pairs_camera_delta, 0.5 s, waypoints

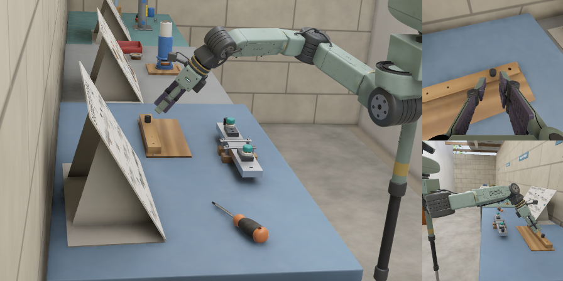R -137 -99 1974, -66 67 34, 13 -34 93, 27. Base. Camera 681, 7 -94 -35

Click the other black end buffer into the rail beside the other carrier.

position x=-37 y=+11 z=+10 rotation rx=-0.5 ry=+0.9 rz=-1.6
